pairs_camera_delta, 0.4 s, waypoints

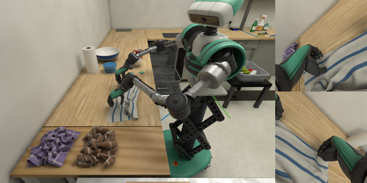R -129 -70 1135, 2 82 58, -100 3 -1, 0, tips 17 44 124, 21 56 125, 4 50 126, -12 48 122, -28 50 109. L -137 77 971, 1 82 57, 100 -1 -1, 40, tips 15 -19 124, 21 -74 125, 4 -74 125, -13 -75 121, -27 -77 109. Base. Camera 1557, -1 -82 -57

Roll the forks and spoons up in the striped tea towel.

R: position x=+0 y=+0 z=+0 thumb thumb_x=+0 thumb_y=+19 thumb_z=-9 index index_x=-1 index_y=-9 index_z=-3 middle middle_x=+1 middle_y=-7 middle_z=-3 ring ring_x=+0 ring_y=+0 ring_z=+0 little little_x=+0 little_y=+0 little_z=-1 | L: position x=+0 y=+8 z=+6 thumb thumb_x=+0 thumb_y=+0 thumb_z=+0 index index_x=+0 index_y=+0 index_z=+0 middle middle_x=+0 middle_y=-1 middle_z=+1 ring ring_x=+0 ring_y=+0 ring_z=+0 little little_x=+0 little_y=+0 little_z=+0 | base forward=+0 left=+0 turn_left=+0.0
